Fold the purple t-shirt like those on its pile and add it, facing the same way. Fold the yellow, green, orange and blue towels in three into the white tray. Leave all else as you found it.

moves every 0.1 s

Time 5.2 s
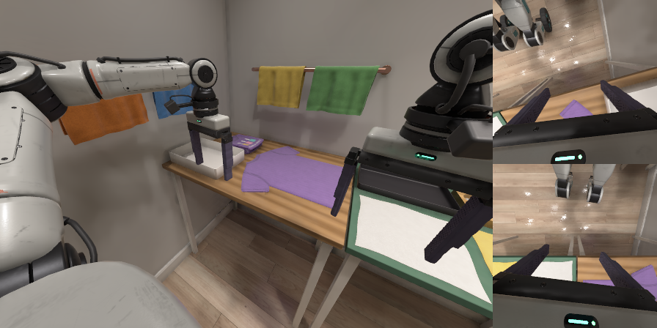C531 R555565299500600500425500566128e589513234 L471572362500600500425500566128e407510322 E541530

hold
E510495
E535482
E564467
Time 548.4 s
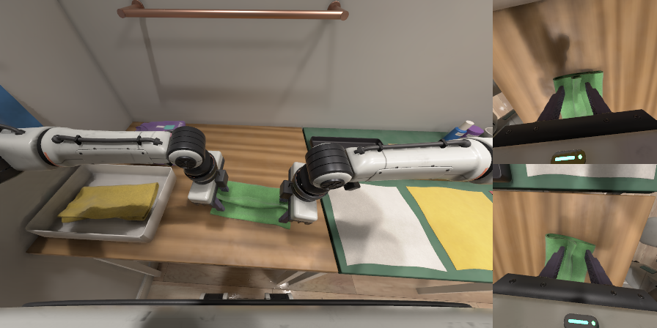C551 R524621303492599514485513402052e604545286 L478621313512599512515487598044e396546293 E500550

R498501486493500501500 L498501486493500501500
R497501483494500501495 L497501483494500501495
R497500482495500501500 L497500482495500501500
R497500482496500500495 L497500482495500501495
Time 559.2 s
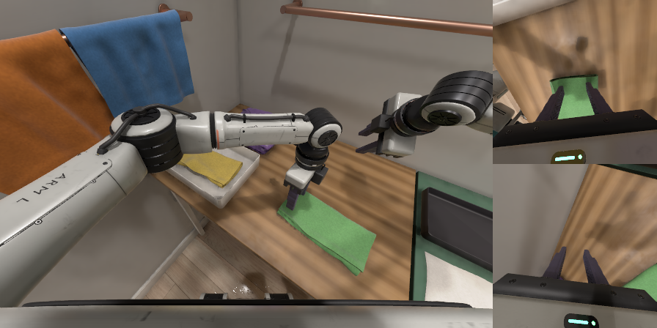C551 R586589345516583554478556421044e628535255 L535620312505600495566501575055e459545300 E500550

L500510500
L500509500
L500505500
L500502500500500500497
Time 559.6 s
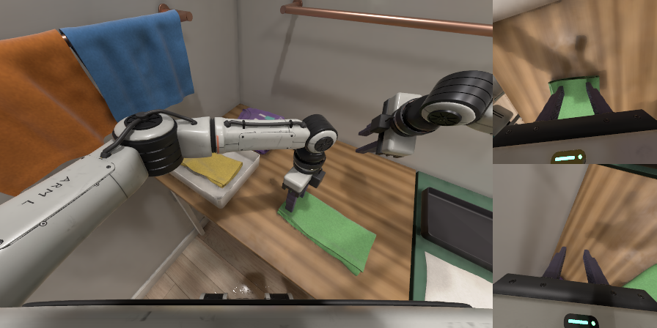C551 R586589345516583554478557421044e628535255 L535623312505600495566500575055e459547300 E500550

L500501500500500500496
L500500500500500500509
L500500500
hold
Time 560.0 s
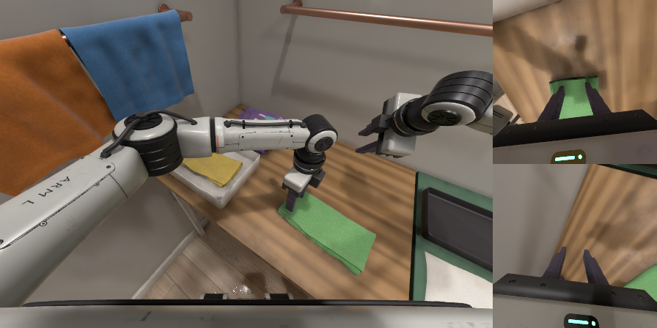C551 R586589345516583554478557421044e628535255 L535623312505600495566500575052e459547300 E500550

hold
L500501500
L500502500
L500502500
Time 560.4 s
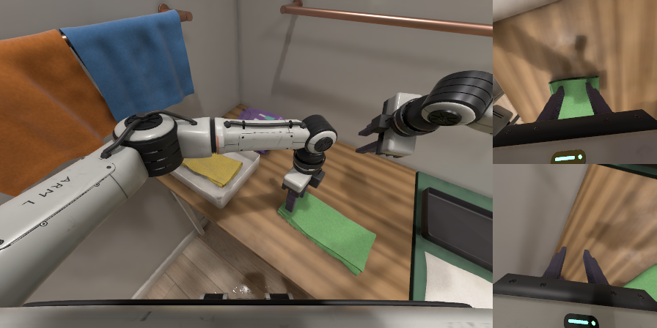C551 R586589345516583554478557421044e628535255 L535623312505600495566500575054e459548300 E500550

L500502500
L500502500
L500503500
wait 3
L500503500
hold
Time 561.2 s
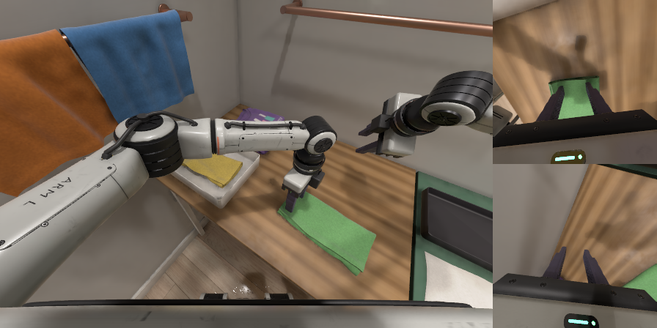C551 R586589345516582554478557421044e628535255 L535624312505600495566500575054e459548300 E500550

hold
L500503500500500500494
hold
hold
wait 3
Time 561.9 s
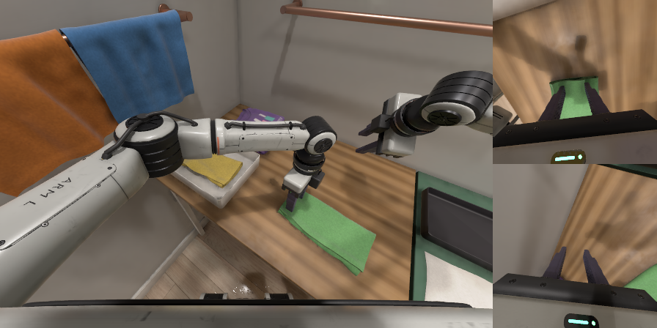C551 R586589345516582554478557421044e628535255 L535624312505600495566500575049e459548300 E500550

L500503499500500500495
hold
L500503500500500500494
hold
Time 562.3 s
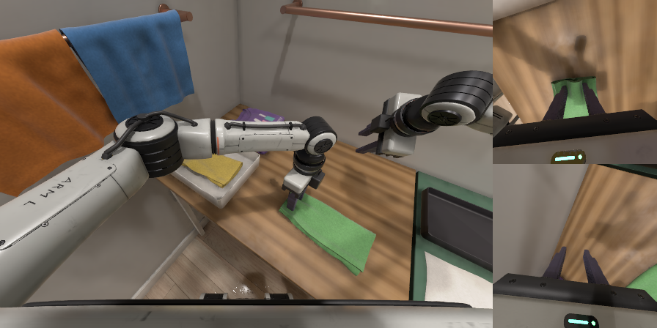C551 R586589345516582554478557421044e628535255 L535624312505600496566500575038e459548300 E500550

L500504500500500500495
L500503500
L500503500500500500494
hold
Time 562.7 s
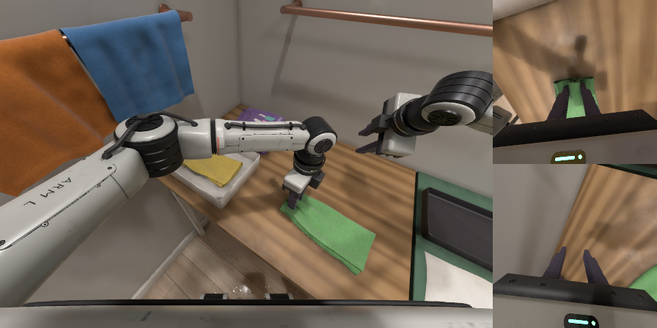C551 R586589345516582554478557421044e628535255 L536624312505600496566500575029e459548300 E500550

L499503500500500500495
hold
L500503500500500500493
hold
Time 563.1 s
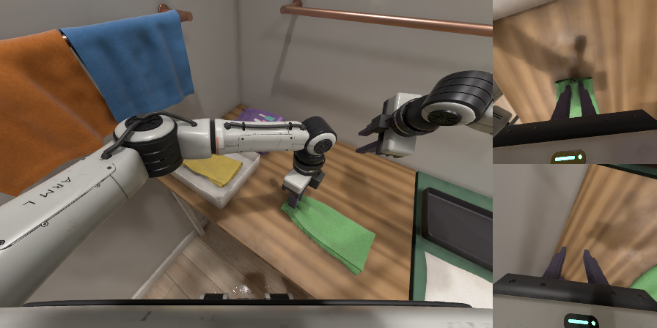C551 R586589345516582554478557421044e628535255 L535624312506600496566499575019e459548300 E500550

L500503500499500500494
hold
L499503500500500500492
hold
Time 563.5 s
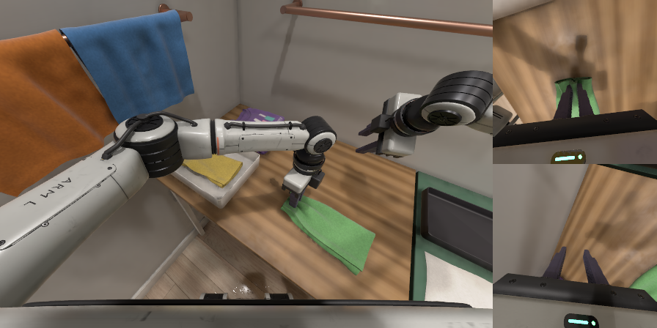C551 R586589345516582554478557421044e628535255 L536624312506600495567500575013e459548300 E500550

hold
hold
L500503500500499501493
hold
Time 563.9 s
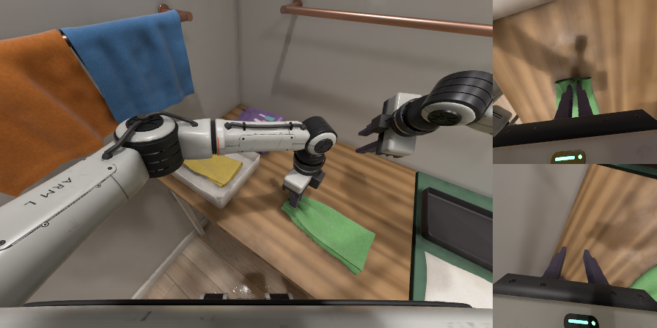C551 R586589345516582554478557421044e628535255 L536624312505600496566500575011e459548300 E500550

L499503500500500500494
L499503500500500500494
L499503500500500500494
hold
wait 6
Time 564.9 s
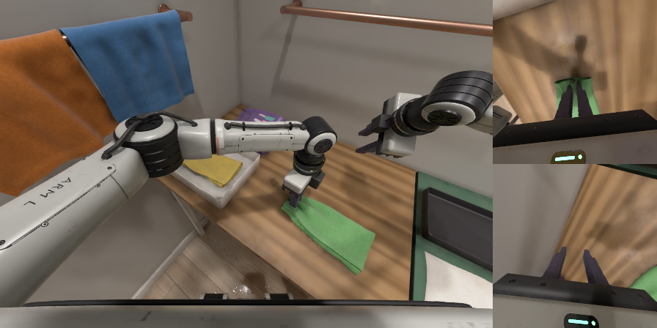C551 R586589345516582554478557421044e628535255 L535624312505600496566500575011e459548300 E500550

L497495501
L495487503
L493482505500499501500
L492480505501498502500
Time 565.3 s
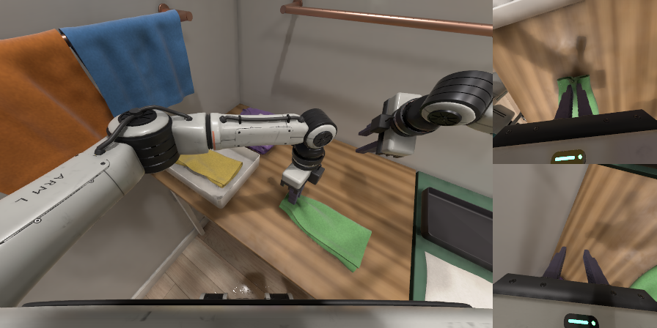C551 R586589345516583554478556421044e628535255 L534619313505600496566500575010e457546301 E500550

L489481507502498504500
L486482508503497505500
L483483509503497504500
L482485509503497504500
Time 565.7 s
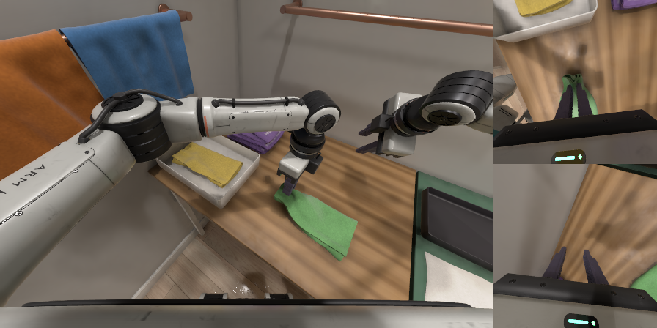C551 R586589345516583554478557421044e628535255 L527610317499600500563500577010e454540302 E500550

L482489509503497504500
L483491508503498504500
L490495505
L497499501500499501500
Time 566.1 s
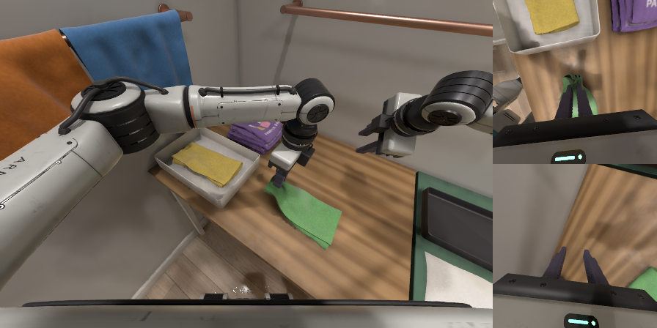C551 R586589345516582554478557421044e628535255 L521606320495600504561500579010e451537303 E500550

L500500500500499501500
hold
hold
hold
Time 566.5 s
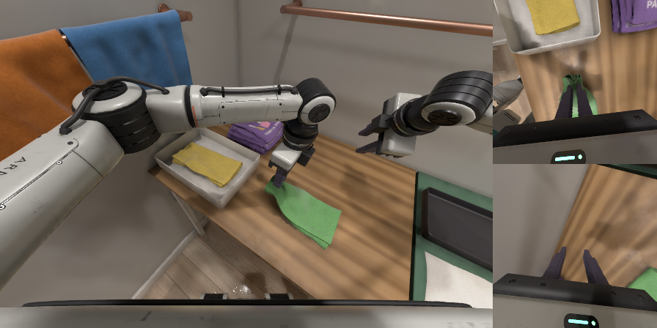C551 R586589345516583554478556421044e628535255 L521606320494600504561501579010e451537302 E500550

L495497502501499501500
L489493504e493492502
L486491506501499502500e490489501
L486491506502499503500
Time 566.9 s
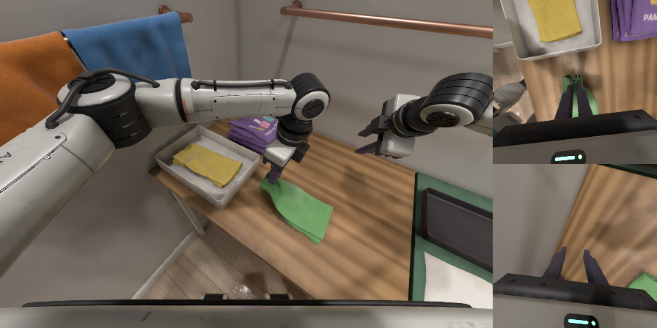C550 R586589345516583554478556421044e628534255 L516604322491599506560500580010e449534303 E500550

L486491506502499503500
L485490507501499503500
L483492507501499503500
L484492507502498503500
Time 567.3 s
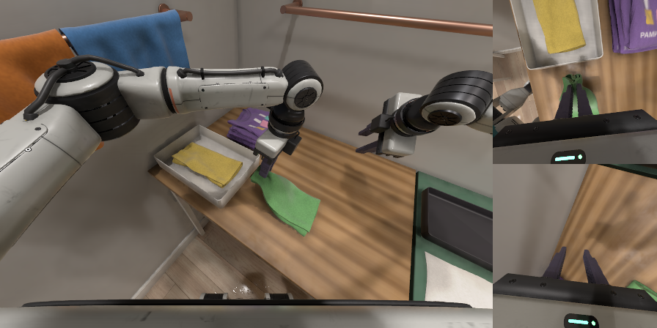C551 R586589345516583554478557421044e628535255 L509600325487599508559501581010e445531303 E500550

L483493508502498503500
L482495508502499503500
L482496509502499503500
L481497510503499504500
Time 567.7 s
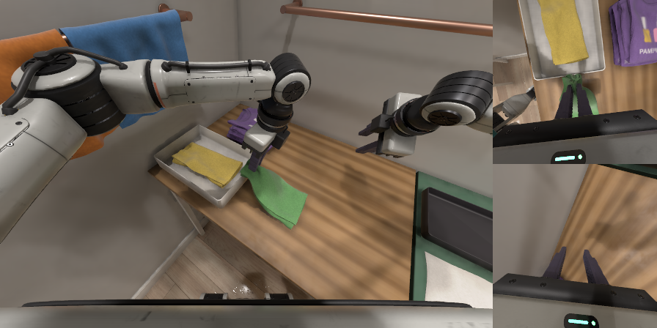C551 R586589345516583554478556421044e628535255 L502597328484598511558501581010e440529304 E500550

L481499510503499504500
L480499510503499504500
L480499510503499505500
L479500511503500505500
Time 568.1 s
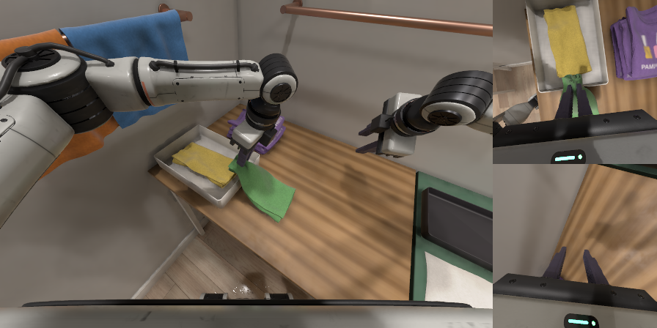C551 R586589345516583554478556421044e628535255 L494597333477596515557501582010e436528304 E500550

L479500512503500504500
L479499512503499504500e491494499
L478499512503499505500
L479499512503500505500
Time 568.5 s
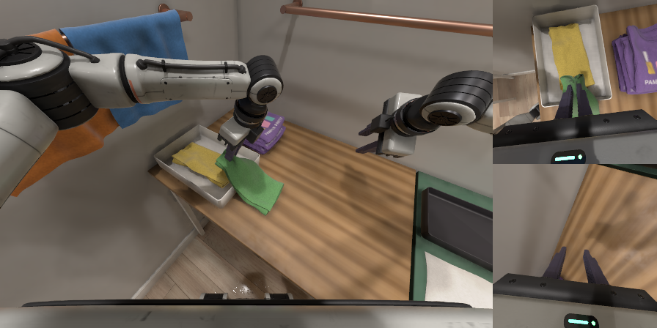C551 R586589345516583554478556421044e628535255 L483597339470593520558501582010e432526303 E500550

L479500512503500505500
L479500512503499505500
L479500512503499505500
L479501512503499505500
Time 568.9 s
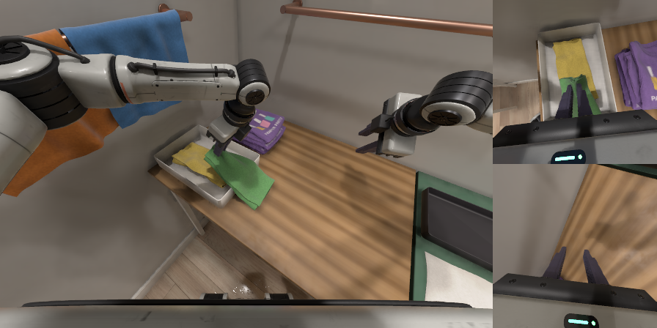C551 R586589345516583554478556421044e628535255 L474597344464590524557501582010e429526303 E500550

L479502512503499505500
L480503512503500505500
L480504512503500505500
L481505512503499506500
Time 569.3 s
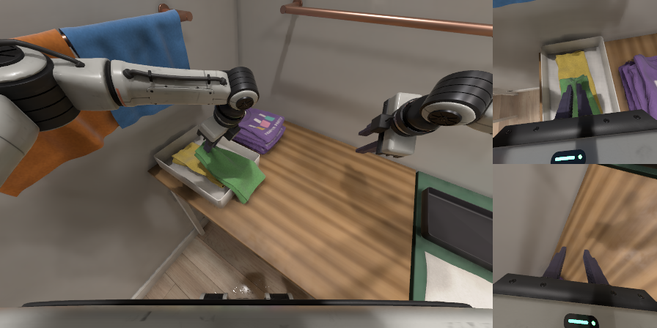C551 R586589345516583554478557421044e628535255 L465598350457586528557502582010e426526303 E500550

L481505512502499505500
L482505511502499505500e497499499
L482505511503499505500
L484505511503499505500
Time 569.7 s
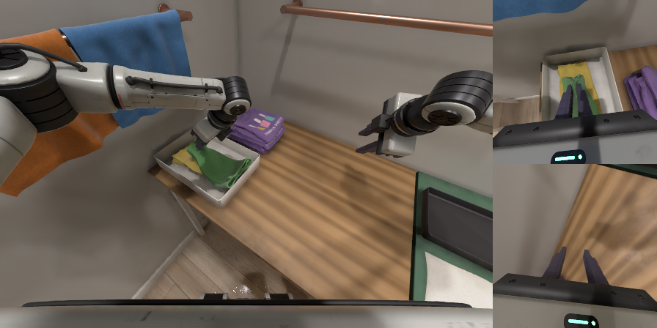C551 R586589345516583554478556421044e628535255 L457601355450581531556503583010e425527303 E500550

L484506510501499504500
L485507509501499503500
L486508509501499503500
L486508508501499503500
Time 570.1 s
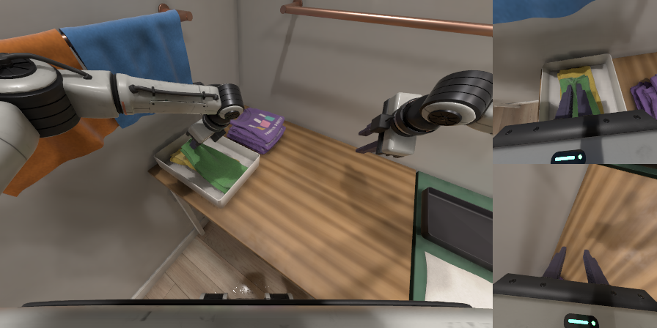C551 R586589345516583554478557421044e628535255 L450604359446578531555505584010e424529303 E500550

L487508508501499503500
L488509508501499503500
L489510508
L490508507501500502500
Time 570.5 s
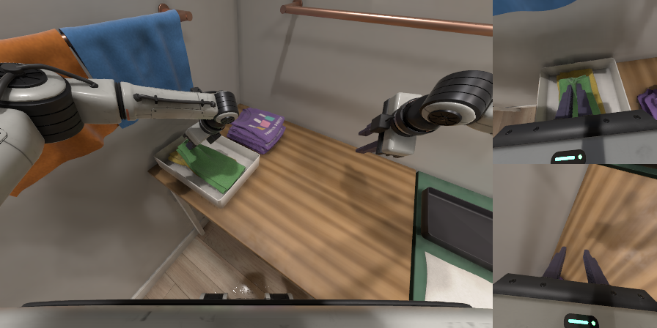C551 R586589345516583554478556421044e628535255 L445608363443576531554506584010e424532303 E500550

L493504504
hold
hold
hold
L499504500
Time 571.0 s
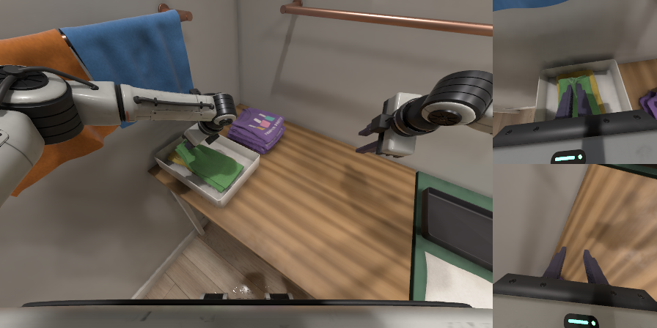C551 R586589345516583554478556421044e628535255 L444609363443575532554506584010e423533303 E500550

L499507501
L498509502500500499500
L498509502
L497509501501501499500
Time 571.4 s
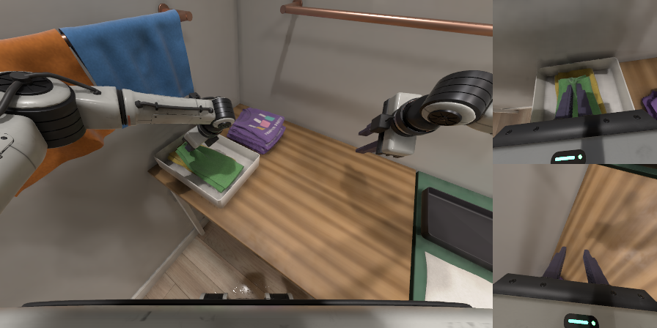C551 R586589345516583554478556421044e628535255 L443612364443576532554505584010e423535303 E500550

L498509501
L498509502
L499508502500500499500
L499505501
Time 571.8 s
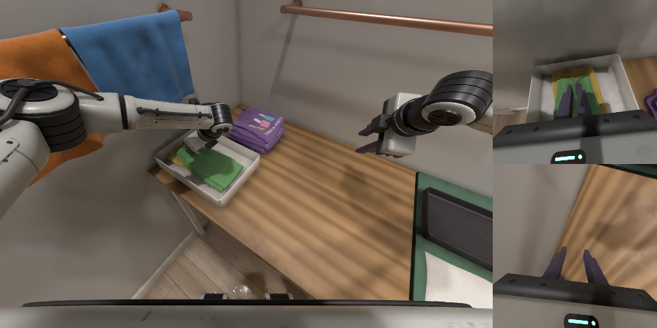C551 R586589345516583554478556421044e628535255 L442616365445576533555504583010e422537303 E500550

hold
hold
hold
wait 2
L500500500500501500510
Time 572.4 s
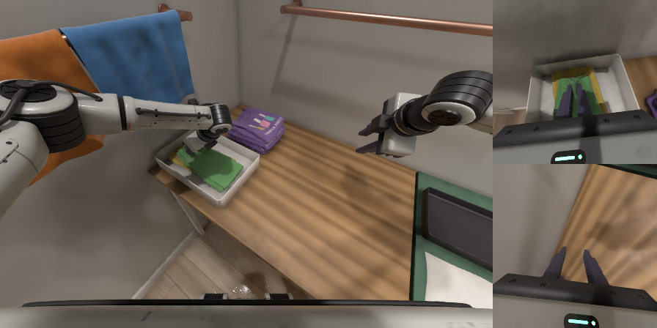C551 R586589345516583554478556421044e628535255 L442617365445577534556504583010e422537303 E500550

hold
hold
hold
L500500500500499500509
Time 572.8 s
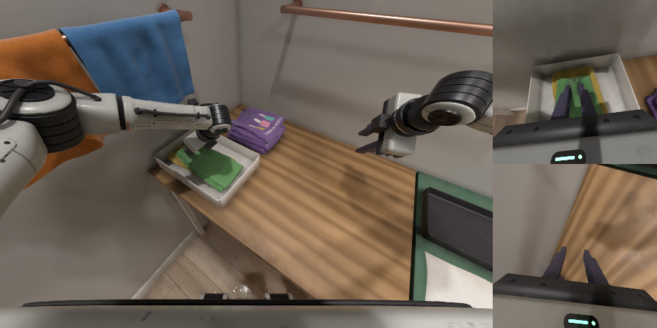C551 R586589345516583554478556421044e628535255 L442616365445577534556504583029e421537303 E500550

L500500500
L500501500500500500509
hold
L500500500500500500509
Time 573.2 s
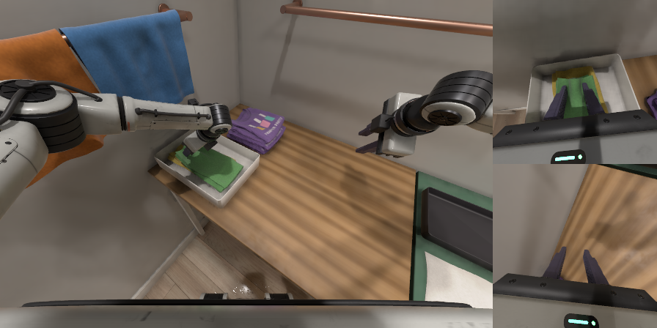C551 R586589345516583554478557421044e628535255 L442617365445577534556504583046e421537303 E500550

hold
L500500500500500500510
hold
L500500500500500500509
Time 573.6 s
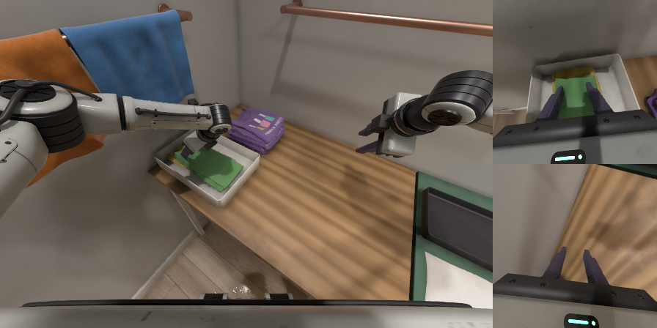C551 R586589345516583554478557421044e628535255 L442617365445577534556504583065e421537303 E500550

hold
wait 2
L500499500
L503491499e502491500
L507482496
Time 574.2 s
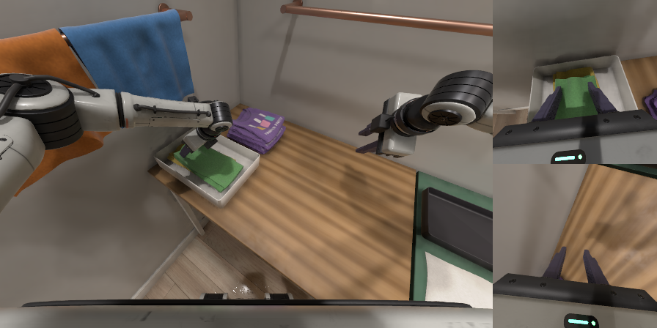C551 R586589345516583554478556421044e628535255 L443613364445576534556503583066e422535303 E500550

L512478494500501499500
L514478493499501497500
L516478492498500496500
L519479490497500495500
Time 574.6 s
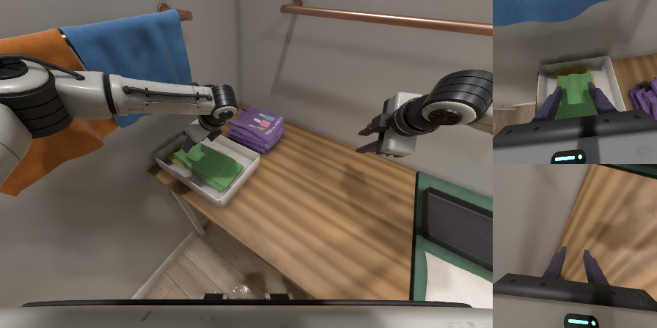C551 R586589345516583554478556421044e628535255 L450604361449580533557502582066e421529302 E500550

L522481490498501495500
L523483490498501495500
L523487489498500496500
L521490491498500497500
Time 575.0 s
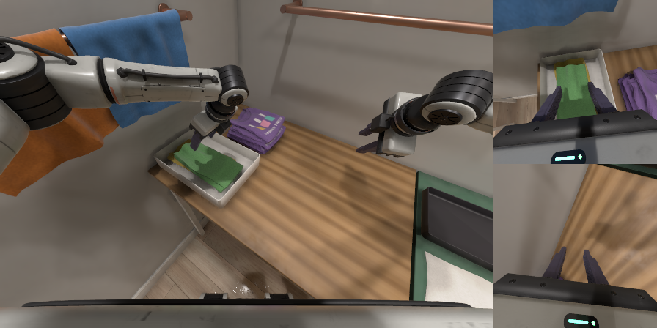C551 R586589345516583554478557421044e628535255 L460597356455584531558501582066e423526302 E500550

L512494495
hold
L500501500500500499500
hold
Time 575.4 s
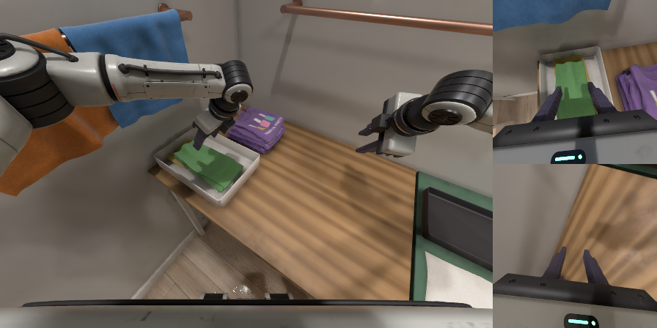C551 R586589345516583554478556421044e628535255 L462596355457585530558500582066e425525302 E500550

hold
B497500506
B492500516
B487500528
